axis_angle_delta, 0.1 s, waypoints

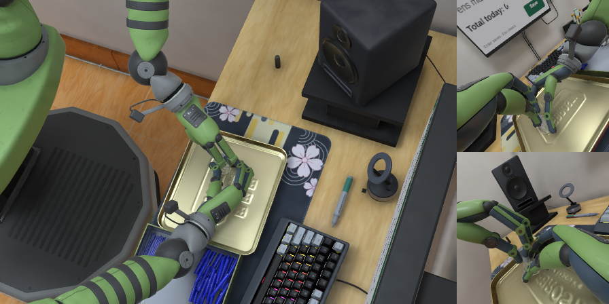R 597 104 23, -42 77 -48, 83 54 13, 25, tips 15 23 147, 23 62 144, 6 64 144. L 595 108 64, 28 -6 -96, -89 36 -28, 8, tips 15 -30 146, 23 -51 143, 6 -56 143. Camera 939 -325 1309, -24 33 -91, 92 38 -11

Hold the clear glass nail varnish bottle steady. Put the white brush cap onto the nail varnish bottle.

right position: -0.1 0.0 0.0; rotation: -0.07 0.43 0.90 0.2; gripper: 1.1; thumb: 0.2 1.3 0.0; index: -0.1 -0.8 -0.3; middle: 0.0 -0.6 -0.3
left position: -0.2 0.4 -0.2; rotation: 0.00 0.00 -1.00 29.0; gripper: 0.0; thumb: 0.2 -1.8 -0.1; index: -0.2 0.8 -0.4; middle: 0.0 0.8 -0.4
